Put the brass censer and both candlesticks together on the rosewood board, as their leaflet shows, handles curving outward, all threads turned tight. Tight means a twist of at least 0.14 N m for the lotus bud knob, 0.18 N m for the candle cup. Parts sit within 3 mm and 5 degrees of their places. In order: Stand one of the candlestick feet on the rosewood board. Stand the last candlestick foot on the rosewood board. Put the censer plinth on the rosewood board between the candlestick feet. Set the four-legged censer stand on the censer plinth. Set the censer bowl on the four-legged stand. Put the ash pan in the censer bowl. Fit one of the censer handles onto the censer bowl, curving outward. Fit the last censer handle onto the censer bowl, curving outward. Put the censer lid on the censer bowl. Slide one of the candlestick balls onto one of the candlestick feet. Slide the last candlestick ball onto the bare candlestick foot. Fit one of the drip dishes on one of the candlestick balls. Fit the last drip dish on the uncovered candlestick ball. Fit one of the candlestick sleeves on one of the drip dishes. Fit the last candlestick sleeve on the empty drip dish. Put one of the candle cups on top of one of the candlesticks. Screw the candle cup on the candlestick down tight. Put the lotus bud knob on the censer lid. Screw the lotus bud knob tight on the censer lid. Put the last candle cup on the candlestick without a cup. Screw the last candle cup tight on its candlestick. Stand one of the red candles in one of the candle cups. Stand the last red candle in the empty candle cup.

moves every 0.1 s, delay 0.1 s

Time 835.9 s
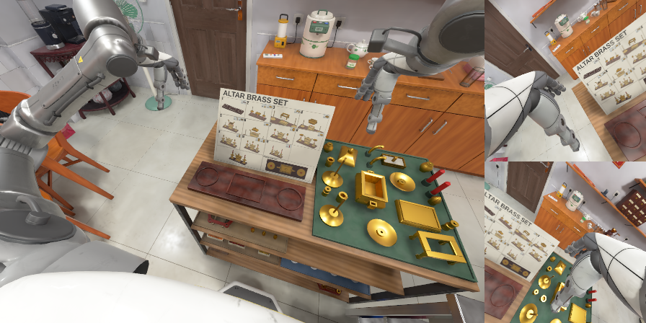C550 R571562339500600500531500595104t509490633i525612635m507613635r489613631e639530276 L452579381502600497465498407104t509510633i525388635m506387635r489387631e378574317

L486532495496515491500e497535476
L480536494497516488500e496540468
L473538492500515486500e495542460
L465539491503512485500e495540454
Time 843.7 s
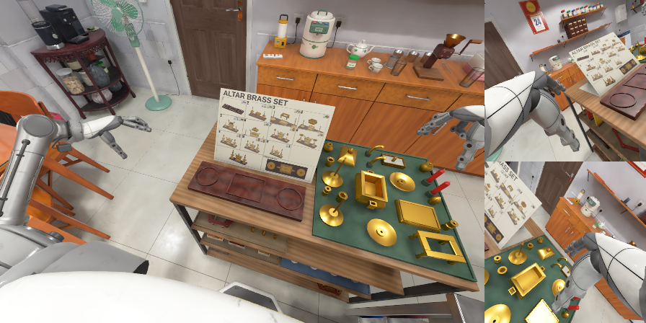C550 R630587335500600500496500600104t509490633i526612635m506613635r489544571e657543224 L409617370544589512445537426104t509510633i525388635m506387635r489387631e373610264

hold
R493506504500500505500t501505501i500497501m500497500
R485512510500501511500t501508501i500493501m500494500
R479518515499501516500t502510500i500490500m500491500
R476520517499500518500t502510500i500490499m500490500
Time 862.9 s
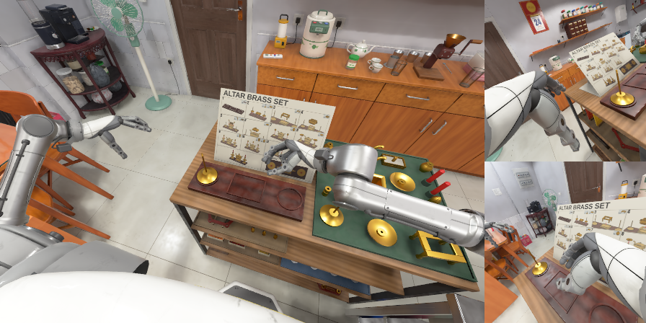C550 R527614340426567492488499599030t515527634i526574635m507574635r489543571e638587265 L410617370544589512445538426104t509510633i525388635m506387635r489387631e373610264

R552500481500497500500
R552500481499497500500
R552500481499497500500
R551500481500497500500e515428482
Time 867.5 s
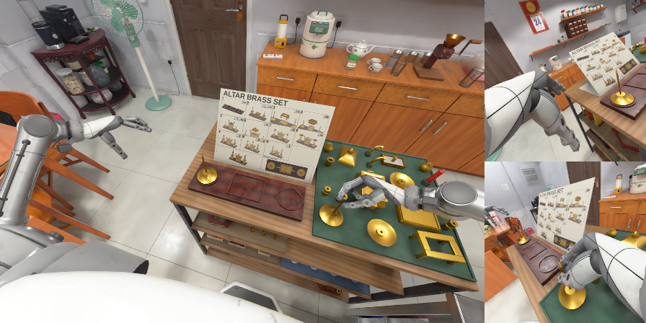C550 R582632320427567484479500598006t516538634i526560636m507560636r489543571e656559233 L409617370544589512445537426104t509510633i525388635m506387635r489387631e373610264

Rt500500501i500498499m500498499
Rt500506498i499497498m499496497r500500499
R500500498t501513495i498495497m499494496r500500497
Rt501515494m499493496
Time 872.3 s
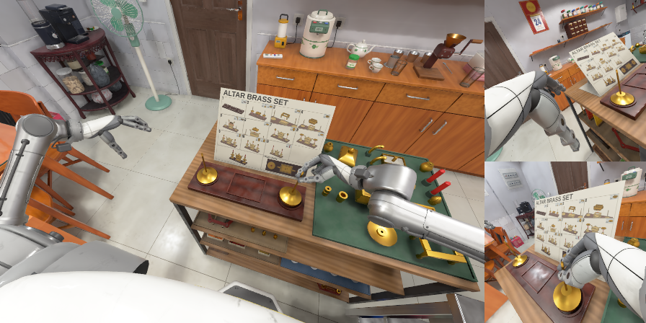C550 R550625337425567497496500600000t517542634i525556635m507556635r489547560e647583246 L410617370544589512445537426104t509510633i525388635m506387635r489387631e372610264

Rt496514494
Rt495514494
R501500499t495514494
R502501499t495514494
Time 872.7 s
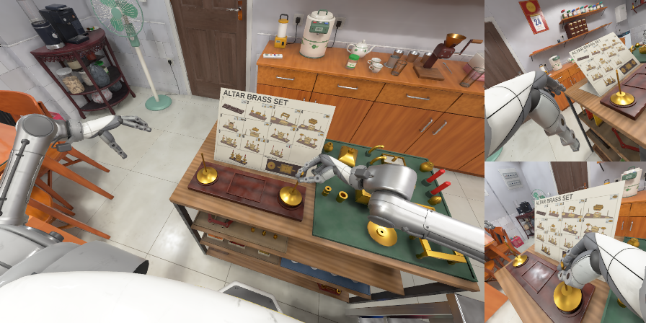C550 R550625337425567497496500600000t517542633i525555635m507556635r489547560e647583246 L410617370544589512445537426104t509510633i525388635m506387635r489387631e372610264

R502502498501500500500t495514495
R501503498t495514495
R500503498t495514495
R500503498t495514495
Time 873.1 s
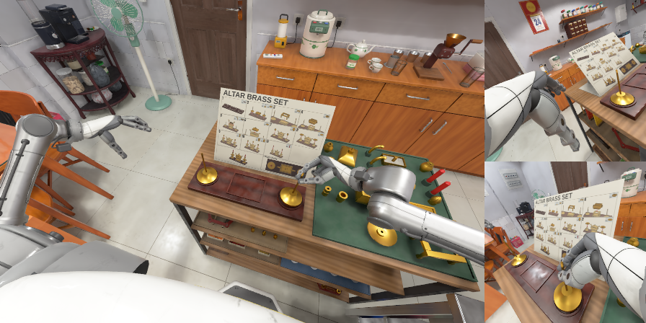C550 R551627337425567498496500600000t517542633i525555635m507556635r489547560e647584246 L410617370544589512445537426104t509510633i525388635m506387635r489387631e372610264

R499502498t495514495
R497502497t495514494
R496502496t494514494
R496502495t494514494
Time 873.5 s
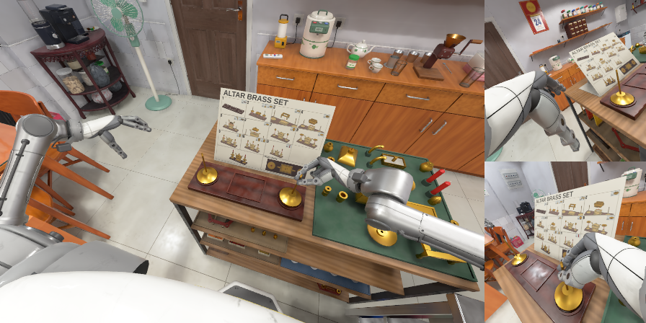C550 R550628337426567498496499600000t517542633i525555635m507556635r489547560e646586246 L410617370544589512445538426104t509510633i525388635m506387635r489387631e373610264

R497501496t494514494i500497498
R498501497t494514494
Rt494515495
R500500498t494514494i499498499
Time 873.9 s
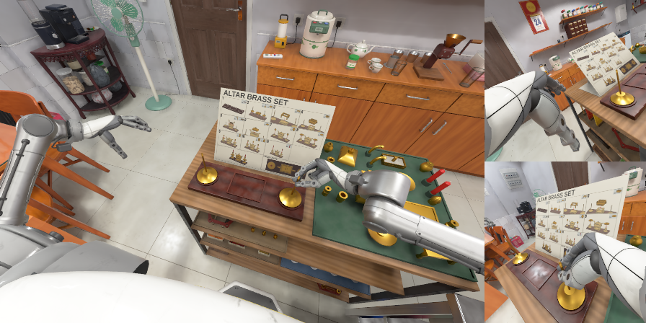C550 R548628336426567498496499600000t517541633i526555634m507556635r489547560e646588245 L410617370544589512445537426104t509510633i525388635m506387635r489387631e373610264

Rt494515495i499498500
Rt494515494m500494497
Rt494514494i499497499
Rt494514494
Rt494514495
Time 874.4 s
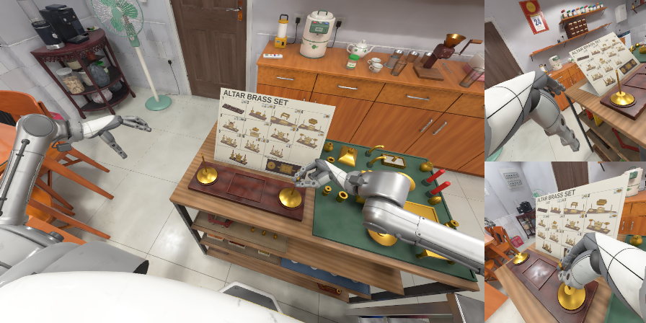C550 R548628336426567498496499600000t517541633i526556635m507556634r489547560e646588245 L410617370544589512445538426104t509510633i525388635m506387635r489387631e373610264

R501500499t497507498i500499500m499497499
Rt500501500i500500501m500500501
Rt500499500i500501500m500501500
Rm500501500
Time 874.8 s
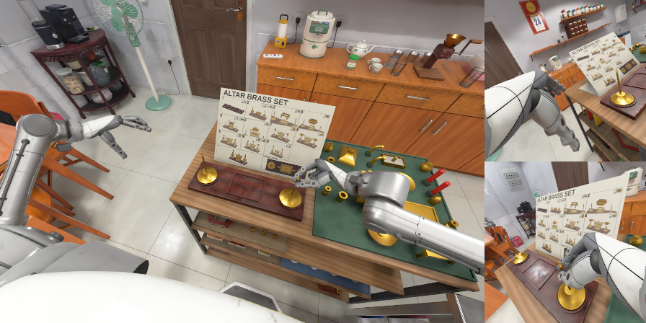C550 R548628336426567498496499600000t517540634i526556636m507556635r489547560e646588245 L410617370544589512445538426104t509510633i525388635m506387635r489387631e373610264

Ri500501499m500502499
Rt500499500i500502500m500502500
Rt499495500i500507500m500506500r500499501
Rt498490500i500512500m500511501r500498505
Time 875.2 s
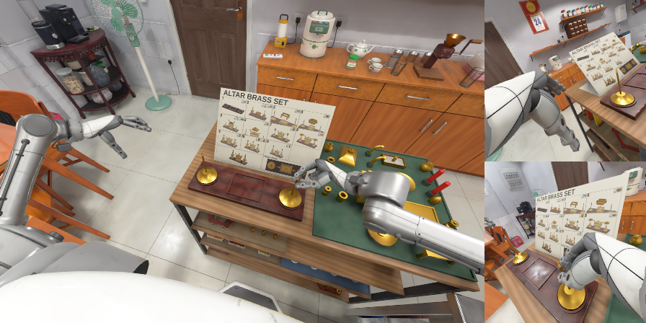C550 R548629336425567498496500600003t517539634i526558635m507558634r489547560e645588245 L410617370544589512445537426104t509510633i525388635m506387635r489387631e373610264

Ri500511500m500511500r500499506
Rt499495500m500507500r500499506
Rt500499500m500503500r500499506
Rt500501500
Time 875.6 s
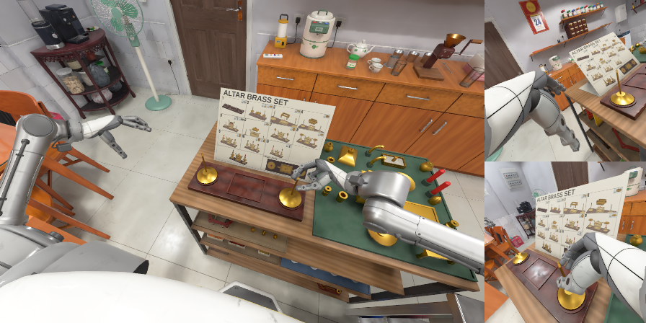C550 R548629336425567498496500600025t515529634i526570635m507570635r489545567e645588245 L410617370544589512445537426104t509510633i525388635m506387635r489387631e372610264

R500495498r500499503
R500489498
R501481499
R501475499500500499500
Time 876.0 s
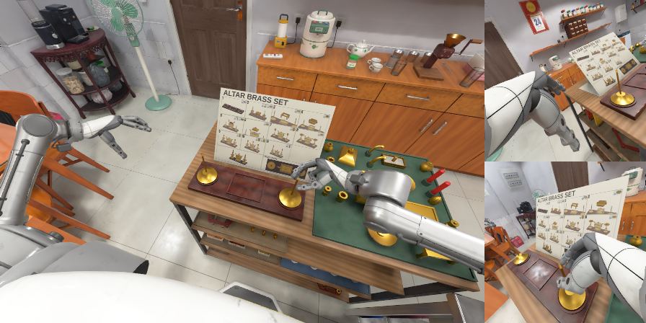C550 R548627335425567498496500600024t515530634i526570635m507571635r489543571e646587245 L410617370544589512445537426104t509510633i525388635m506387635r489387631e372610264

R500475499
R500480499
R500487498
R500493499
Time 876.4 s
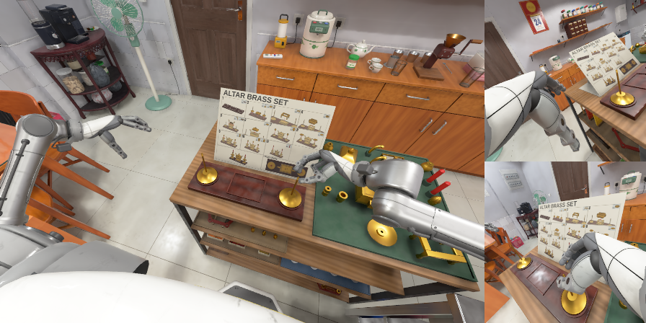C550 R548617336426567498497500600024t515530634i526570635m507571635r489543571e648582247 L410617370544589512445538426104t509510633i525388635m506387635r489387631e373610264

R500497499
hold
R501499498
hold
hold
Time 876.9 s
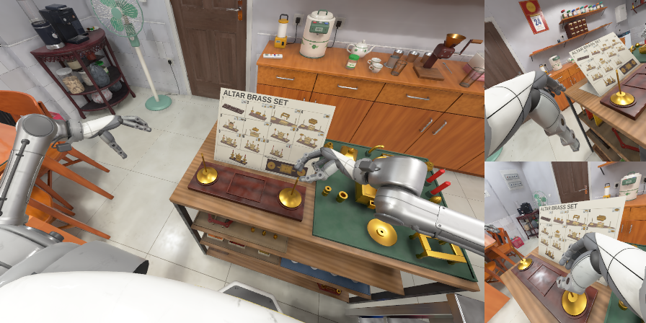C550 R548616335426567498496500600024t515530634i526570635m507571635r489543571e648580247 L410617370544589512445537426104t509510633i525388635m506387635r489387631e373610264

R502500499t500499500i500502500m500502500
R511501497500501498500t499495500i500505500m500505500
R522502495500503495500t499492500i500508500m500508500
R535505492500504492500t498490500i500510500m500510500
R545507491500504490500t498489500i500511500m500511500
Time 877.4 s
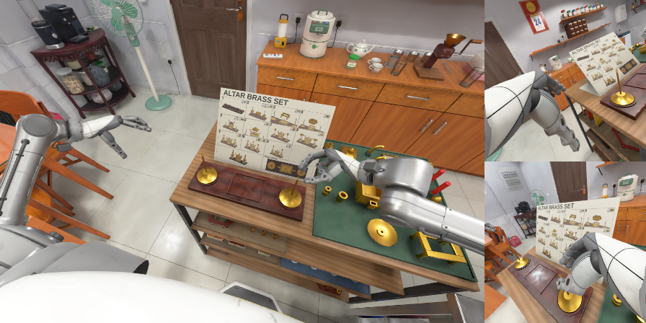C550 R553616335428570499498500600033t515526634i526575635m507575635r489543571e650578244 L410617370544589512445537426104t509510633i525388635m506387635r489387631e373610264

R551507491500505489500t498489500i500511500m500511500e513469476
R552508490499505488500t498489500i500511500m500511500
R552508490499505488500t498489500i500511500m500511500
R552508491499505488500t498489500i500511500m500511500
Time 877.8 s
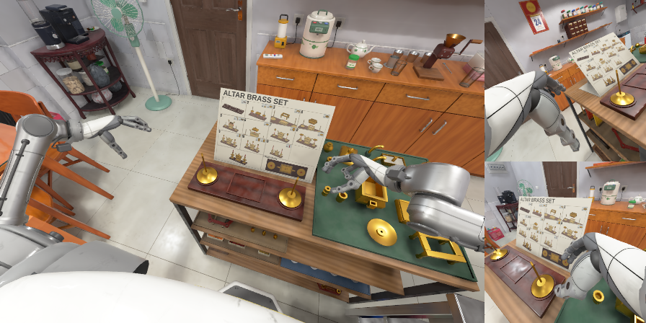C550 R573620331440580503505500600060t512513634i526589635m507589635r489543571e655567234 L409617370544589512445538426104t509510633i525388635m506387635r489387631e372610264

R552508491499505488500t498489500i500511500m500511500
R551508490499505487500t498489500i500511500m500511500
R551508490499505487500t499491500i500508500m500509500
R551508491499505488500i500505500
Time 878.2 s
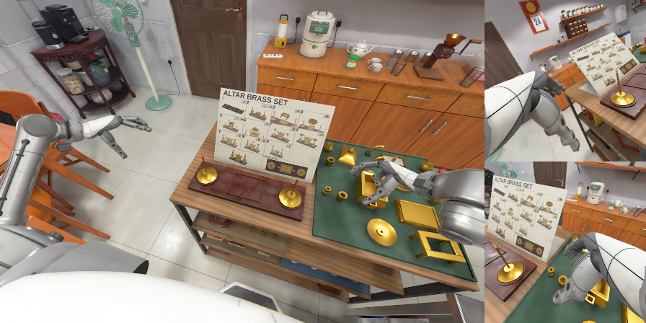C550 R596624328456589506513500599089t510498634i526604635m507603635r489543571e657557224 L409617370544589512445538426104t509510633i525388635m506387635r489387631e372610264

R551509491498505488500
R552509491498505488500
R552508491498505488500e501487493
R551509491497505488500
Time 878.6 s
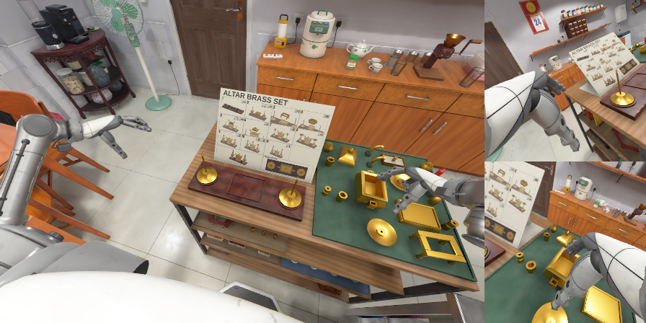C550 R622629324474596506521499598100t509493634i526609635m507609635r489543571e657550216 L409617370544589512445538426104t509510633i525388635m506387635r489387631e372610264

R551508491497505487500
R551509491498505488500
R546508492498505489500
R539509493498505490500
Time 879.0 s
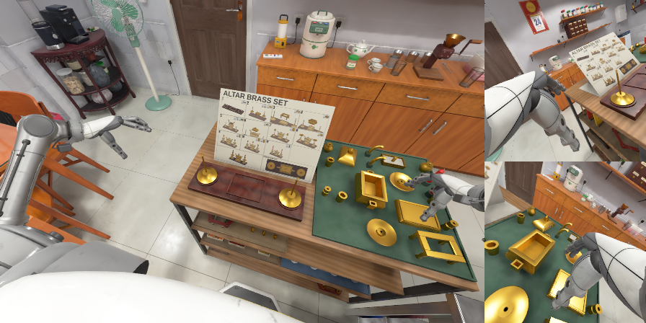C550 R642633321490599504527499596100t509493634i526609635m507609635r489543571e657548214 L409617370544589512445537426104t509510633i525388635m506387635r489387631e372610264

R526510495499503493500
R512512498
R504509499500500498500
R501505499
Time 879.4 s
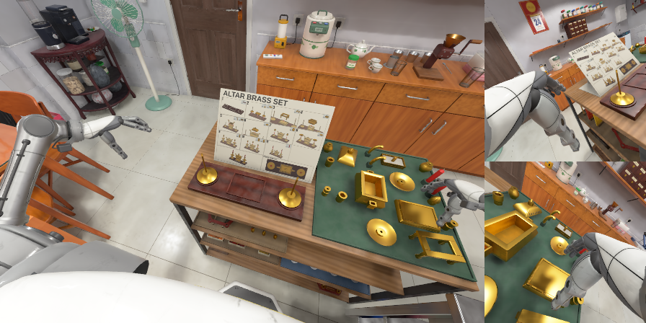C550 R654638319499600502531498595100t509493634i526609635m507609635r489543571e657550214 L409617370544589512445537426104t509510633i525388635m506387635r489387631e372610264

hold
hold
hold
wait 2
R500508500
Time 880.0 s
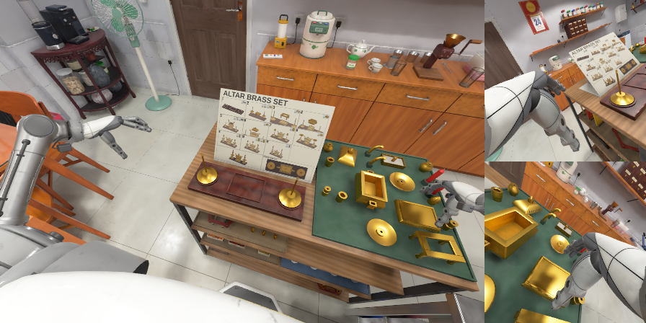C550 R654639319500600502531498595100t509493634i526609635m507609635r489543571e657551214 L409617370544589512445537426104t509510633i525388635m506387635r489387631e372610264

R500517502
R500524501
R500525500
R500523499
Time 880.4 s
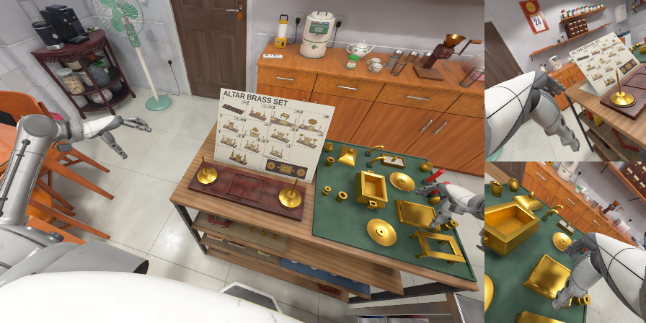C550 R655645319500600502531498595100t509493634i526609635m507609635r489543571e657556215 L409617370544589512445537426104t509510633i525388635m506387635r489387631e372610264

R500519499e498516503
R500515499e499510505
R499512499
R500506499
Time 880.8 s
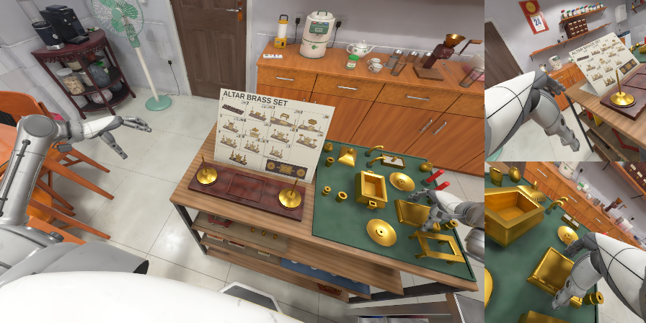C550 R655655320500600502531498595100t509493634i526609635m507609635r489543571e656563217 L409617370544589512445537426104t509510633i525388635m506387635r489387631e372610264

R500502499
R500501499
hold
hold
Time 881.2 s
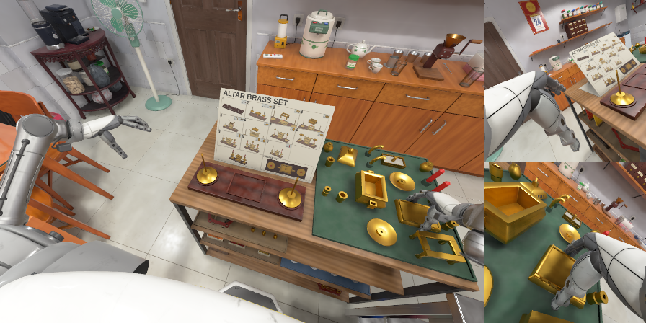C550 R655656320500600502531498595100t509493634i526609635m507609635r489543571e656564217 L409617370544589512445538426104t509510633i525388635m506387635r489387631e372610264

Rt500501500i500498500m500498501
Rt501505500i500495500m500494500
Rt501508500i500492500m500491500
Rt502511500i500490500m500488500
Rt502513501i500490500m500489501
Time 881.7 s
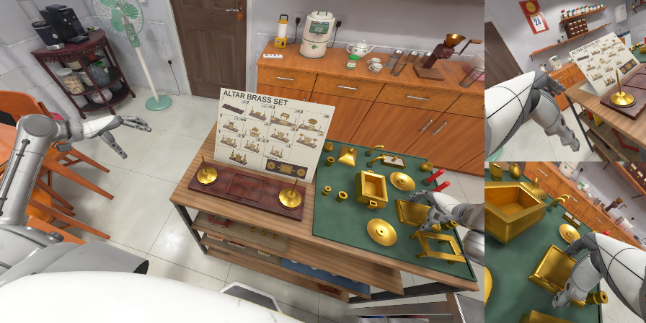C550 R655656320501600502531498595091t510496633i526602635m507603635r489543571e656564217 L410617370544589512445538426104t509510633i525388635m506387635r489387631e372610264

Rt501506501i500499500m500499500
Rt500512502i499496501m500495500r500500499
Rt501522501i499491501m499491499r500500497
Rt501530500i499486501m499486499
R500500499t501529500r500500497
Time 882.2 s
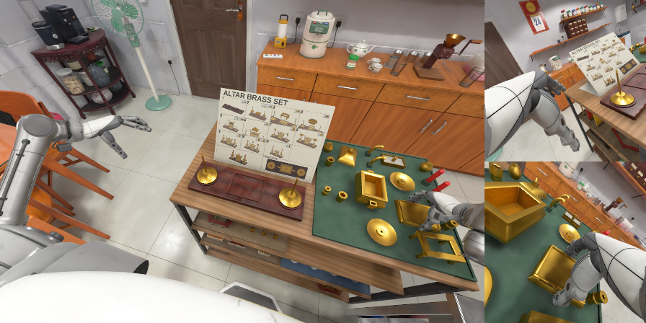C550 R655656320500600502531498595086t510499634i526600636m507601635r489543570e656564217 L410617370544589512445538426104t509510633i525388635m506387635r489387631e372610264

R500498499t501529499i499486500r500500497
R500494499t501528499r500500497
R499488499t501528499r500500497
R499482499t501528500m500486499r500501497
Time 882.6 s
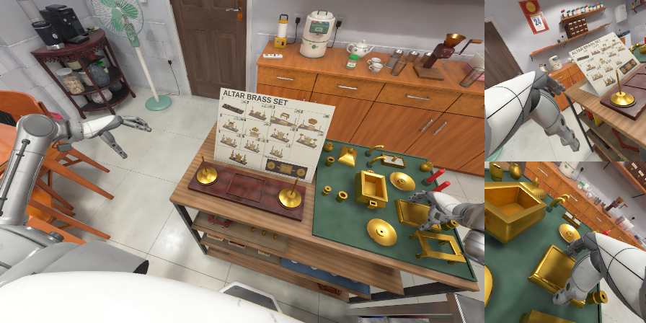C550 R655655319500600502531498595084t510500634i526600635m507600635r489543566e656563217 L409617370544589512445537426104t509510633i525388635m506387635r489387631e372610264

R499479499t501528500r500501497
R499480500t500528500r500501497
R500484500t500528500r500501498
R500490499t500528500
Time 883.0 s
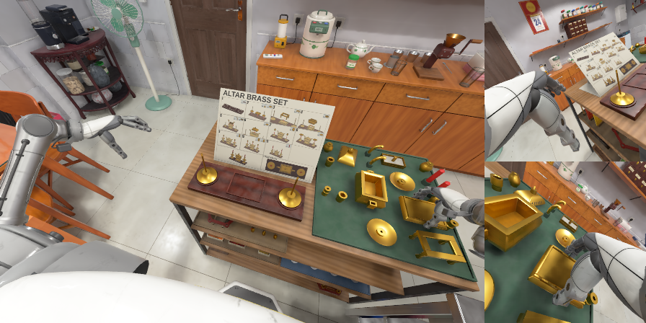C550 R654648319500600502531498595084t510499634i526600635m507600635r489545562e657558216 L409617370544589512444537426104t509510633i525388635m506387635r489387631e372610264

Rt500528500r500502499
R500497499t500528500
Rt500528500
Rt500528500
Rt500528500
